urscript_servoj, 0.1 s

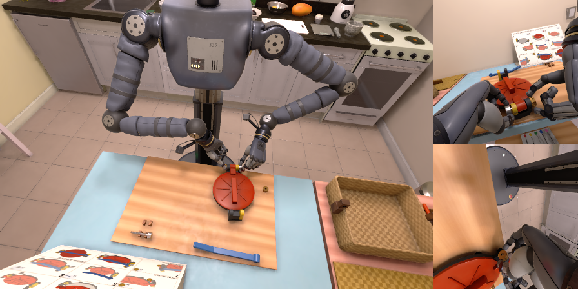R joints 37 21 -81 114 46 -67 -124, 325 100 43, 49 67 -56, -73 -4 -68, 14, tips 14 26 124, 15 66 125, 7 44 74, -10 40 65, -21 39 59. L joints 13 70 -83 129 -56 -47 136, 326 172 46, 31 -48 -82, -94 -5 -32, 10, tips 16 -29 124, 16 -64 125, 7 -44 67, -10 -41 59, -21 -40 54. Torso joints 814. Camera 811 55 770, -64 1 -77, -5 100 5
servoj([0.6472, 0.3596, -1.4178, 1.9884, 0.7960, -1.1746, -2.1676]) # right
rq_move(218) # right
set_thumb([0.014, 0.026, 0.124]) # right
set_index([0.015, 0.066, 0.125]) # right
set_middle([0.007, 0.044, 0.074]) # right
set_ring([-0.010, 0.040, 0.065]) # right
set_little([-0.021, 0.039, 0.059]) # right
servoj([0.2261, 1.2252, -1.4550, 2.2582, -0.9755, -0.8183, 2.3778]) # left
rq_move(229) # left
set_thumb([0.016, -0.029, 0.124]) # left
set_index([0.016, -0.064, 0.125]) # left
set_middle([0.007, -0.044, 0.067]) # left
set_ring([-0.010, -0.041, 0.059]) # left
set_little([-0.021, -0.040, 0.054]) # left
set_torso([0.814])

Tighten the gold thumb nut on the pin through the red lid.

servoj([0.5893, 0.3780, -1.5310, 2.0566, 0.3653, -1.1325, -2.0889]) # right
rq_move(255) # right
set_thumb([0.015, 0.034, 0.123]) # right
set_index([0.016, 0.060, 0.124]) # right
set_middle([0.007, 0.044, 0.073]) # right
servoj([0.3810, 1.2652, -1.4751, 2.3123, -0.5070, -0.7110, 2.1832]) # left
rq_move(255) # left
set_thumb([0.016, -0.041, 0.121]) # left
set_index([0.017, -0.052, 0.122]) # left
set_middle([0.006, -0.044, 0.071]) # left
set_ring([-0.010, -0.041, 0.063]) # left
set_little([-0.021, -0.040, 0.057]) # left
set_torso([0.816])
